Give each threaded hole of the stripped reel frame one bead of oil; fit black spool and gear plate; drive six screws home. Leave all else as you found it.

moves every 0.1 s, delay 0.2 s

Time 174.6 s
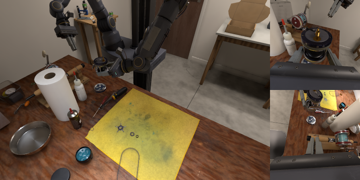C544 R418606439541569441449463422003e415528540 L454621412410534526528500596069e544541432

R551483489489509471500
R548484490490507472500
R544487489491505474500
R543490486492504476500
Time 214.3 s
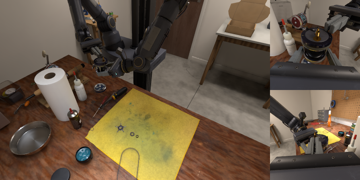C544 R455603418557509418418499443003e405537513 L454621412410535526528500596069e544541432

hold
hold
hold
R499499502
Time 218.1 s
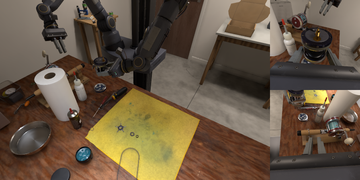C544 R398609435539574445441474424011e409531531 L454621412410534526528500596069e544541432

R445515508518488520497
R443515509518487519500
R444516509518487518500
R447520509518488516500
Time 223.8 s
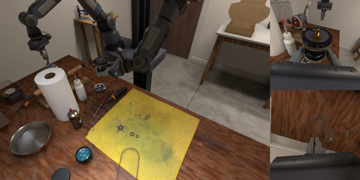C544 R361628455500600499482499402003e405539510 L454621412410534526528500596069e544541432

R551476498486509488500
R554481487483512485500
R555484481481513483500
R555486479481512481500
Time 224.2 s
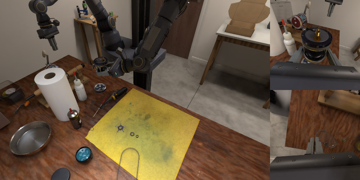C544 R380616458512598483471487405003e413530528 L454621412410534526528500596069e544541432

R556485479482512480500
R555484479483512479500
R554484479483511479500
R554483480484510478500
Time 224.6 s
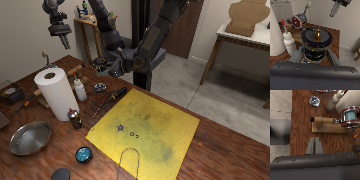C544 R404610449531583455448475418003e416528539 L454621412410534526528500596069e544541432

R555482480484509477500
R553482481484507477500
R553483482485507476500
R552483482486506475500
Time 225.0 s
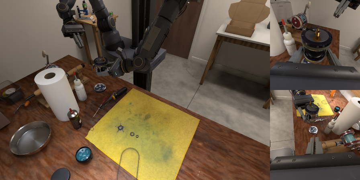C544 R428603441546557432430477433003e417527544 L454621412410534526528500596069e544541432

R550483482487505476500
R546486481488503479500
R542491480489502482500e496505456
R534501478493502488500e499507453
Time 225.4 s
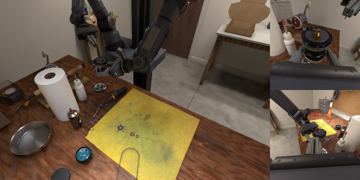C544 R450596433555525420419492442003e415528539 L454621412410534526528500596069e544541432

R524509478497501494500
R512508486
hold
hold
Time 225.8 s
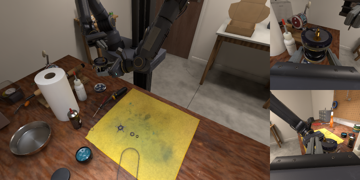C544 R463597423557510418418499443003e414531521 L454621412410534526528500596069e544541432

hold
hold
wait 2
R499499502
hold
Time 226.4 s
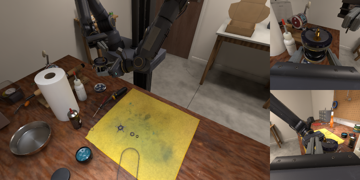C544 R463598423557510418418499443003e414531518 L454621412410534526528500596069e544541432

hold
hold
R490500496499500501500
R480501491498500503500
R476501488498500503500
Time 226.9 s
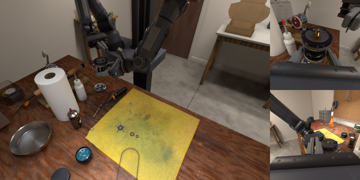C544 R463597423557510418418499443003e414531518 L454621412410534526528500596069e544541432

R478501490498500502500
R486504495499500502500
R495507499
hold
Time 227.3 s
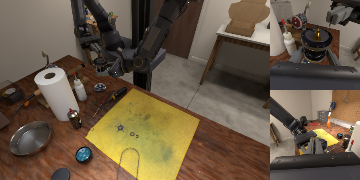C544 R453598418556509418418495443003e411533517 L454621412410534526528500596069e544541432

R501501501
hold
hold
R501502501500500500509
R501505501
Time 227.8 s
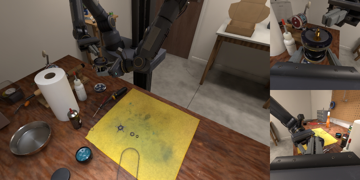C544 R452600417556510418418494443003e410534515 L454621412410534526528500596069e544541432

R500506501
R500505501
R500503502
hold
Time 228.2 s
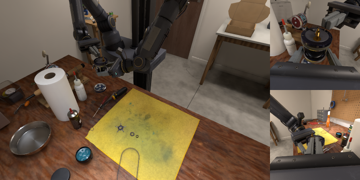C544 R452602417556510418418494443003e410535513 L454621412410534526528500596069e544541432

hold
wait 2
R500498501
hold
hold
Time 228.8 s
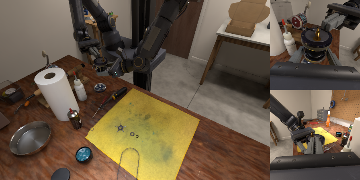C544 R452603417556510418418494443003e410535513 L454621412410534526528500596069e544541432

hold
R500500501500500500510
R500500501500500500509
hold
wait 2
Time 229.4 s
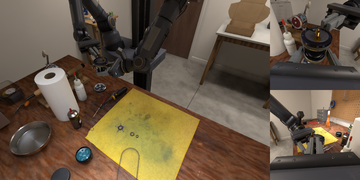C544 R452603417556510418418494443013e410535513 L454621412410534526528500596069e544541432

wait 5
R499489504
R495479509
R486477522499498502500
R477482532498496506500
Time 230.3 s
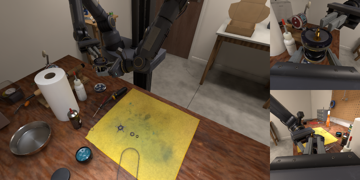C544 R452602418556510418418494443012e410534514 L454621412410534526528500596069e544541432

R477489529496493513500
R480495521494489519500
R483499514493487523500
R484501511492486525500
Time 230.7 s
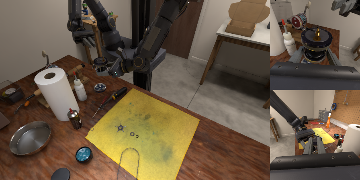C544 R444594428559513421422484439012e411530530 L454621412410534526528500596069e544541432

R484501511492484527500
R484502510492483527500
R485503509490482526500
R485503509490479525500
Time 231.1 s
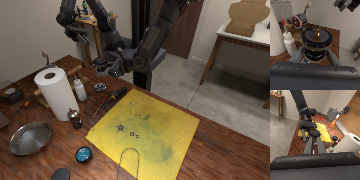C544 R437594433568528432448453429012e412529534 L454621412410534526528500596069e544541432

R485502509490478522500
R485502509489477521500
R485502510489476518500
R485501511488473516505
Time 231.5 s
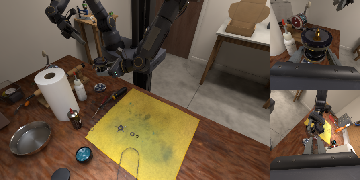C544 R430595437572545448493430429012e411530532 L454621412410534526528500596069e544541432

R485501510488472513500
R485502510488471510508
R485502510487471509500
R484502510487471509511
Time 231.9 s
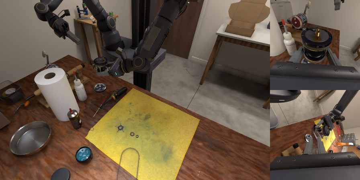C544 R423596441576556468535422448012e407533526 L454621412410534526528500596069e544541432

R483503511486470510500
R482504511486471510504
R481504510487472510500
R481505510486472510504
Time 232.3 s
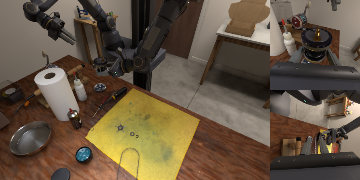C544 R416597445577563491562423486023e403537518 L454621412410534526528500596069e544541432

R481506510486472509500
R479506510485471510504
R478507509484471510500e500502495
R478508508484471509504
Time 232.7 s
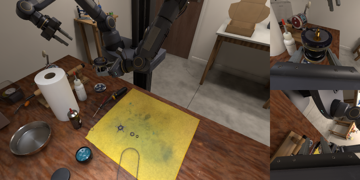C544 R407600449567573507569434530031e400540514 L454621412410534526528500596069e544541432

R478509508484472509500
R478510508483473509505
R477511508483472508500
R477511507483472508508
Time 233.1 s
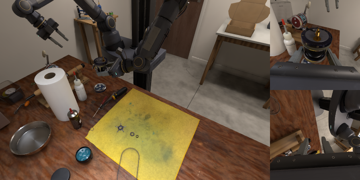C544 R397604452552584514555455570039e400541514 L454621412410534526528500596069e544541432

R475512507484472508500
R476512508485471508510
R475513508487470508500
R475513508488469509509
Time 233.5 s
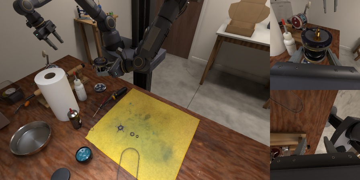C544 R387609454536593510523481595052e398540519 L454621412410534526528500596069e544541432

R476513507490470510500
R475513507491469510505
R477514507493471509500
R478516507494472509509
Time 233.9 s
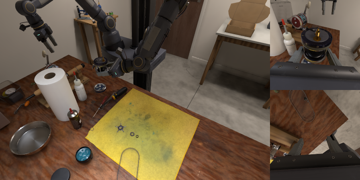C544 R376615457519598506479498598071e397540524 L454621412410534526528500596069e544541432

R479522507495473509500
R483529506497478508500
R490540504498487505500
R496545502499495502500
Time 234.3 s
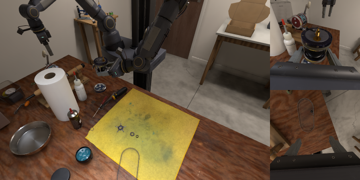C544 R366623460505600502441501580085e395540527 L454621412410534526528500596069e544541432

R499531501
R501510501500500500503
hold
hold
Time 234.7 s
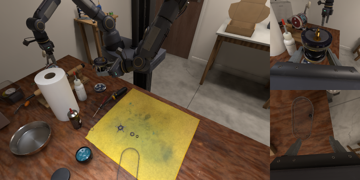C544 R363639461500600501431500572085e391544524 L454621412410535526528500596069e544541432

hold
hold
R500499500499516501500
R500500500499532501500
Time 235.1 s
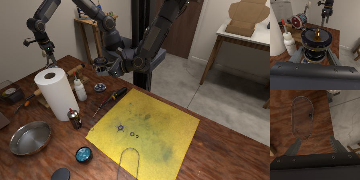C544 R363639461500600501431500572088e391544524 L454621412410534526528500596069e544541432

R501500501500537500500
R501500501500538500500
R500500501500538500500
R501501501500539500500
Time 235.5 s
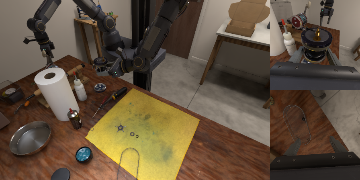C544 R363639461500600500469500595088e393543523 L454621412410534526528500596069e544541432

R501501501500539500500
R501500501500538500500
R500500501500538500500
R500500501500538500500
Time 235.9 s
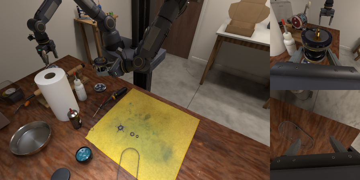C544 R363640461500600501526499596088e395542521 L454621412410534526528500596069e544541432

R501500501500538500500
R501500501500538501500
R501501501500539501500
R500501501500538500500
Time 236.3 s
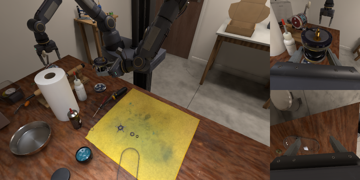C544 R363640461500600501574500567088e397541519 L454621412410534526528500596069e544541432

R500500501499539500500
R500500501499538500500
R501500502500538500500
R501501501500538500500
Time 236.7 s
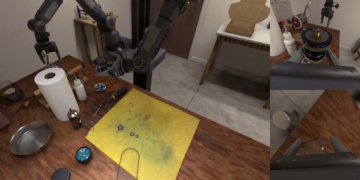C544 R363641461500600500599500515088e400540516 L454621412410534526528500596069e544541432

R500500501500538500500e509498489
R500500501500538500500
R501500501500538500500
R501501501500536500500
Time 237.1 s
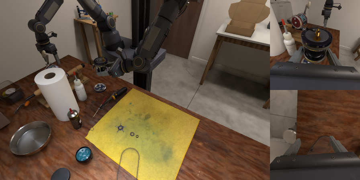C544 R363641461500600500591500459088e403539513 L454621412410534526528500596069e544541432

R500500501500522500500
hold
R500499501500501500500
hold
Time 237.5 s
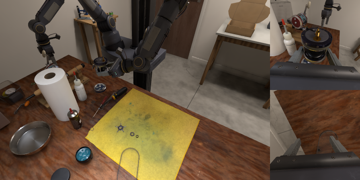C544 R363641461500600500567500426088e406538510 L454621412410534526528500596069e544541432

R501501501
R501507501500498500500
R501513501500497500500
R501515501
R501512501
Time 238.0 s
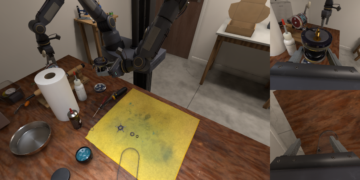C544 R363643461500600500568500426088e405539509 L454621412410534526528500596069e544541432

R501510501
R501510501500499500500
R500506501
hold
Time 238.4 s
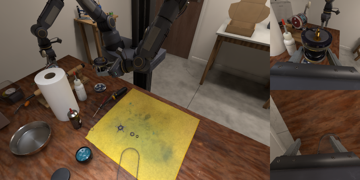C544 R363648461500600500569500427088e404541507 L454621412410534526528500596069e544541432

R500499501
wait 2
R500500501
R500501500
R500502500
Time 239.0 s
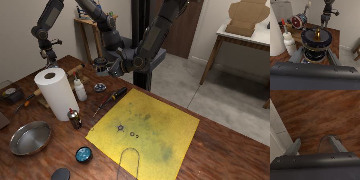C544 R363650461500600501569500428088e403542506 L454621412410534526528500596069e544541432

R500502501
R499501502
R498500502500499500500
R497499501500496500500
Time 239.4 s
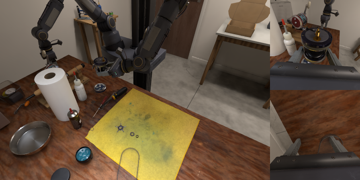C544 R363651461500600501569500428088e403542506 L454621412410534526528500596069e544541432

R497499500500494500500
R497499499499493500500
R497500499499492500500
R497499499500492500500
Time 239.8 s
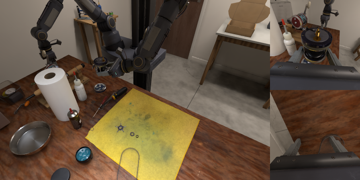C544 R362651461500600501573500431088e402543506 L454621412410534526528500596069e544541432

R498499498500493500500
R498499497500493501500
R498500498500492501500
R498499498500492500500
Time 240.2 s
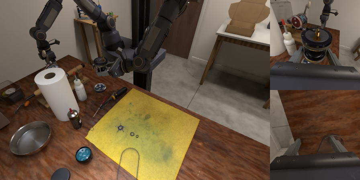C544 R360651460500600500580500440088e401543506 L454621412410534526528500596069e544541432

R497499498500492500500
R497500498500492500500
R498499498500493500500
R499499499500496500500
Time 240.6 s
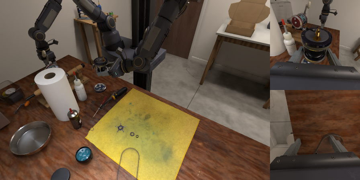C544 R359651458500600500587501450088e400544506 L454621412410534526528500596069e544541432

hold
hold
hold
R501497502
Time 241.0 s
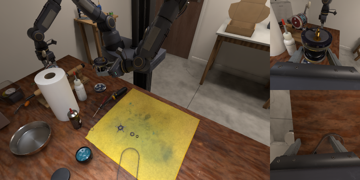C544 R358651458500600501590500456088e399545506 L454621412410534526528500596069e544541432

R501494503500501500500
R501495505500503500500
R500498507500503500500
R500501506500502500500
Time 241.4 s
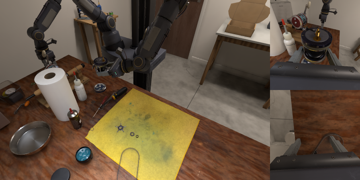C544 R359650458500600501589500455088e399544506 L454621412410534526528500596069e544541432

R500502504
R500502502500501500500
hold
hold
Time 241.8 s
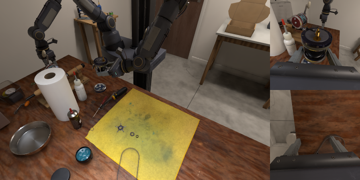C544 R359650460500600501588500452089e399544507 L454621412410534526528500596069e544541432

R500500501
hold
hold
R500500500
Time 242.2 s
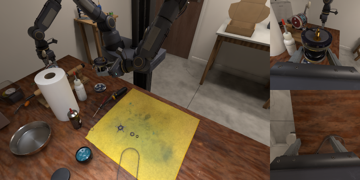C544 R359650460500600501588500452089e399544507 L454621412410534526528500596069e544541432

R499501498
R498500497
R498501497
hold
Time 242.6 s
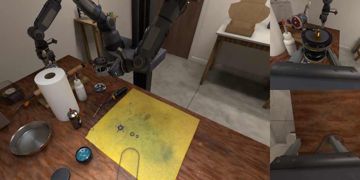C544 R358650459500600501588500452088e399544507 L454621412410534526528500596069e544541432

hold
hold
R500499500500498501500
R501497499500496501500
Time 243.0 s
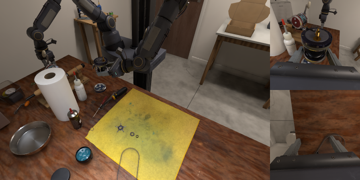C544 R358650459500600501588500452088e399545506 L454621412410534526528500596069e544541432

R501497497500492500500
R502498496500488500500
R502499496500486500500
R502499495499487500500
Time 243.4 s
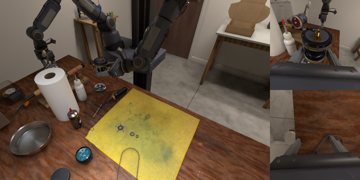C544 R358650457500600501592500460088e399545506 L454621412410534526528500596069e544541432

R501500497500492500500
hold
hold
hold
